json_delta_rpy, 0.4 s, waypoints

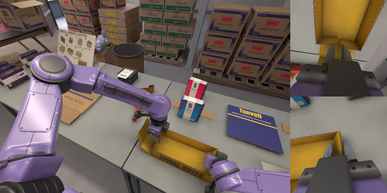R 481 -119 41, 65 0 -76, 2 -100 2, 32. L 452 138 72, 0 -1 -100, -100 0 0, 23. Base. Head 26 43. Camera 123 37 637, 66 32 -68, 44 -90 0

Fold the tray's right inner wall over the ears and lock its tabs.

{"right": {"position": {"x": 1.7, "y": -5.8, "z": -6.1}, "rotation": {"roll": -3.2, "pitch": 0.1, "yaw": -0.4}, "grip": 0.29}, "left": {"position": {"x": -0.7, "y": 1.7, "z": -6.1}, "rotation": {"roll": 0.5, "pitch": 0.3, "yaw": 0.1}, "grip": 0.26}}
